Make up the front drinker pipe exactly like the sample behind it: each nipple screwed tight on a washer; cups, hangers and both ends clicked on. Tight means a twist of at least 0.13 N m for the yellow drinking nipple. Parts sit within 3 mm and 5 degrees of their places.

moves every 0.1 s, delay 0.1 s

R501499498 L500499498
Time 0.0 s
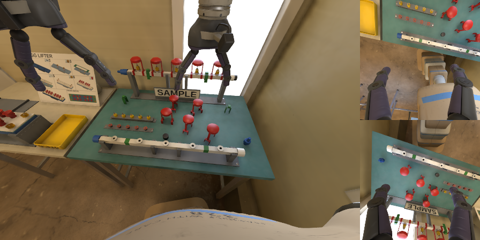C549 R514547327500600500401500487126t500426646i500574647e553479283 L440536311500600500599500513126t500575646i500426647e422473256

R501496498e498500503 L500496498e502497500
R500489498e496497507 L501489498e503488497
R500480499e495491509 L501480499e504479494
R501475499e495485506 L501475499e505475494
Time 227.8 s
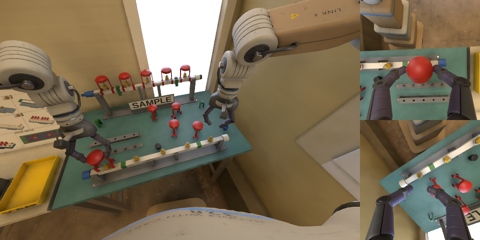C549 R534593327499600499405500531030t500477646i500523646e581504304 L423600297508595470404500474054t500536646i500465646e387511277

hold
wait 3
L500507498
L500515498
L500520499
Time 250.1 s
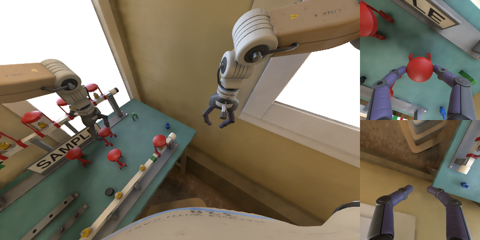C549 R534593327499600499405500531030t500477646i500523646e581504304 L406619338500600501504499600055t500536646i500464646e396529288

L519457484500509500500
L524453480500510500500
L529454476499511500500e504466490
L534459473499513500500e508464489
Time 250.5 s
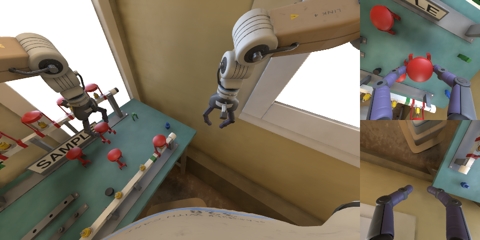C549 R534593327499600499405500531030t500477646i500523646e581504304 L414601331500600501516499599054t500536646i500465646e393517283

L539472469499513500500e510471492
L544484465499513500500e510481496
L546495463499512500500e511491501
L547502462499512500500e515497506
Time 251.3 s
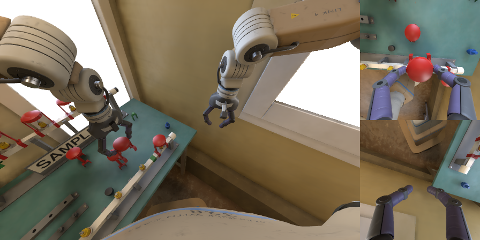C549 R534593327499600499405500531030t500477646i500523646e581504304 L451593301499600501550499586054t500536646i500465646e405503283

L531512475499508499500
L517516486499504499500
L506514493
L501508497
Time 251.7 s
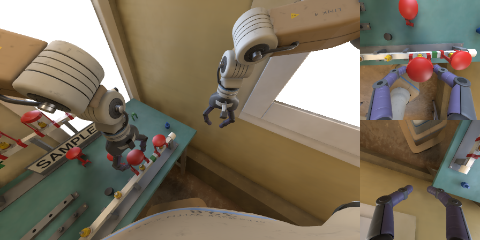C549 R534593327499600499405500531030t500477646i500523646e580504304 L460599294500600500557500582054t500536646i500465646e411506287

hold
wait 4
L499499499
hold
L499499499
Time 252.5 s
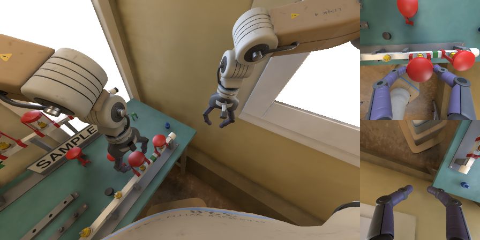C549 R534593327499600499405500531030t500477646i500523646e581504304 L460600294500600500557500582054t500536646i500465646e411506287

hold
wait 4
L500507499
L500515499
L500519499
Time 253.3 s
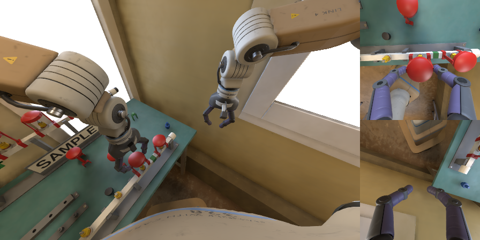C549 R534593327499600499405500531030t500477646i500523646e581504304 L460603295500600500557500582054t500536646i500465646e412509288

L500517499
L500512499
L500506499
hold
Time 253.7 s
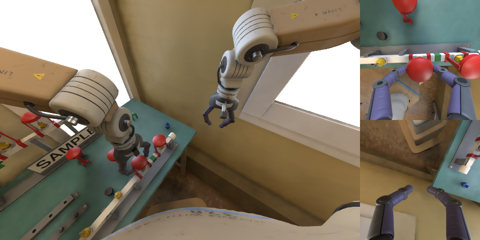C549 R534593327499600499405500531030t500477646i500523646e581504304 L460609295500600500557500582055t500536646i500464647e413513290

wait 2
Lt500495499i500507499
L499499498501501500500t500499500i500501500
Lt500502500i500498500
L500498498500500500500t500504500i500497500
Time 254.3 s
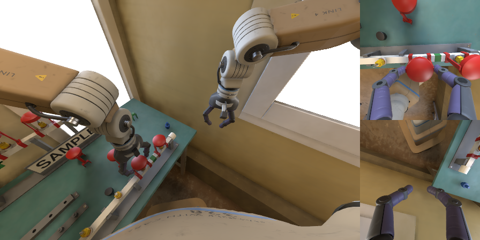C549 R534593327499600499405500531030t500477646i500523646e581504304 L460609295500600500557499582058t500537646i500463647e413513290

L500490499t500503500
L499482497
L493478489498500502500e496483492
L487482481495500504500e495484492
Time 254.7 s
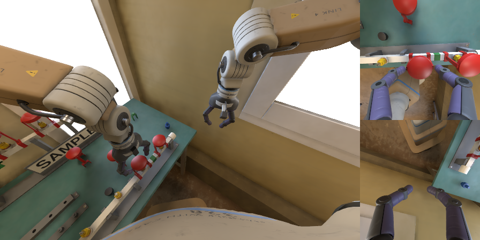C549 R534593327499600499405500531030t500477646i500523646e581504304 L460605294500600500557499582063t500541646i500460647e412510289

L486490480495500504500
L489497483495500503500
L494503490
L498506496
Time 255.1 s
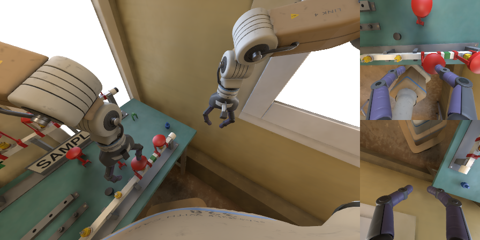C549 R534593327499600499405500531030t500477646i500523646e581504305 L454601287495600494557508582064t500541646i500460647e410507287

L499508498
L499511498
L499512498
L498512497
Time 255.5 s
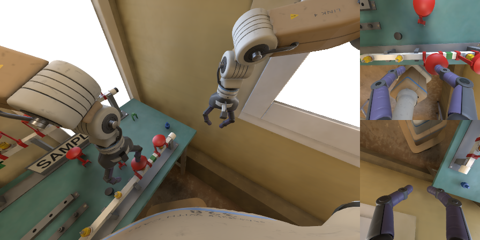C549 R534593327499600500405500531030t500477646i500523646e580504305 L454603287497600496557505582062t500539645i500460647e409508287

L498512497t500503502
hold
Lt500505503
hold
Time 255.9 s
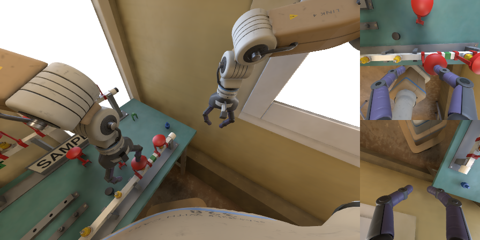C549 R534593327499600499405500531030t500477646i500523646e580504305 L454603288498600497557504582061t500538644i500460647e408508287

L498510496t500508503i500498500
L499505497493500505500t500509503
L500499499491500506500t500510503
L498491501493498505500t500510502
L492486503496493503500
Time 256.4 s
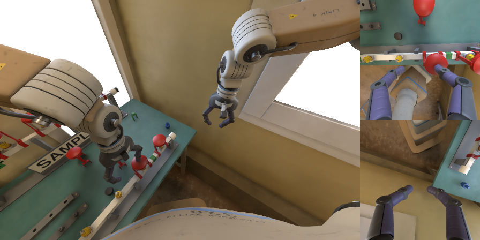C549 R534593327499600499405500531030t500477646i500523646e580504305 L454602288495600493557509582064t500539647i500459647e410507287

L476489506499481502500t500502499
L461497510501469502500t500496499
L451504513502462502500t500495499
L449506515503460502500t500496499e458509483
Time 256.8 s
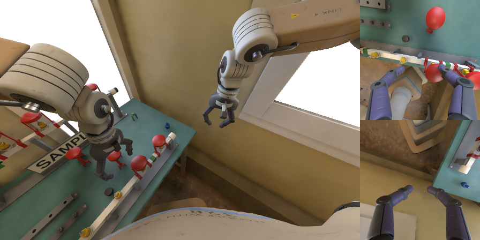C549 R534593327499600500405499531030t500477646i500523646e580504304 L443599291495599489527512596070t500545647i500458647e397508282

L449507515503459502500e460509480
L449507515503459502500
L449507515503459501500
L450507515503460501500
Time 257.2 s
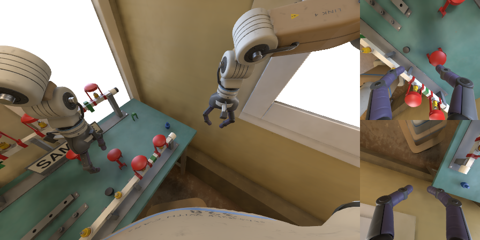C549 R534593327499600499405500531030t500477646i500523646e581504304 L422602298499600491469508595067t500542646i500458647e381512273

L449508514502459501500
L449507515502458501500
L451507515503459501500e485510486
L451507515503460501500
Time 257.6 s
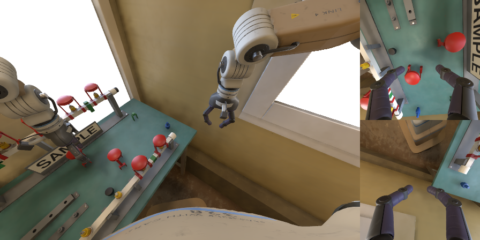C549 R534593327499600499405500531030t500477646i500523646e581504304 L401606305503600494421506561067t500542646i500458647e371518265

L455506513502463501500
L462506511501468501500
L474509508501477501500
L485512505501486500500
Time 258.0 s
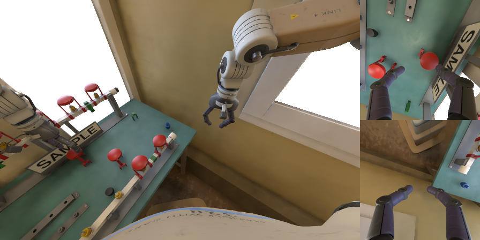C549 R534593327500600499405500531030t500477646i500523646e581504305 L383609311505600498401505514067t500542646i500458647e368522263

L493512502501494500500
L498510500
L501505499501500501500
L502502499
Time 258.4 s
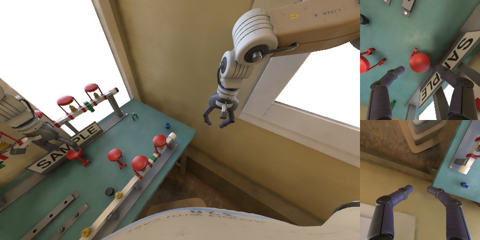C549 R534593327500600499405500531030t500477646i500523646e581504304 L380615312505600499400505506067t500542646i500458647e368525263

hold
hold
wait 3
L503497499
hold
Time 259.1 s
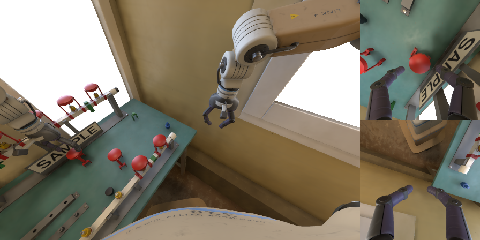C549 R534593327500600499405500531030t500477646i500523646e581504305 L380615312505600500400505506067t500542646i500458647e368525263

hold
hold
L503504499500500502500t500498500i500504500
L504511500500500504500t500494499i500509499
